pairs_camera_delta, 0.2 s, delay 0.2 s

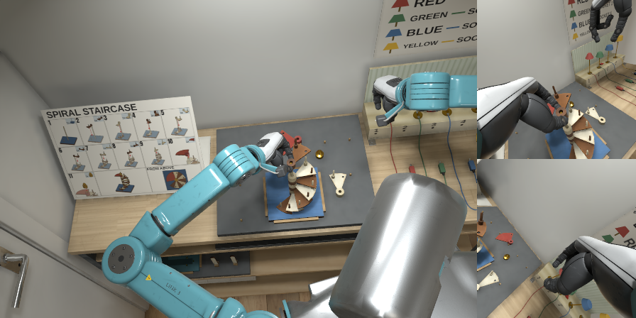R 335 -108 1020, 14 49 86, -24 -83 51, 16, tips 15 25 124, 16 69 125, 6 44 74. L 125 8 1074, 55 45 70, -14 88 -45, 7, tips 15 -31 124, 15 -62 126, 7 -45 63. Base. Camera 1953, -14 -49 -86

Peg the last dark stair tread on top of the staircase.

R: position x=+0 y=+0 z=+0 grip=-1 thumb thumb_x=+0 thumb_y=+0 thumb_z=+0 index index_x=+0 index_y=+0 index_z=+0 middle middle_x=+0 middle_y=+0 middle_z=+0 | L: position x=+3 y=+10 z=+18 grip=-7 thumb thumb_x=+0 thumb_y=-7 thumb_z=-2 index index_x=+1 index_y=+8 index_z=-2 middle middle_x=+0 middle_y=+1 middle_z=+0 | base forward=+0 left=+0 turn_left=+0.0
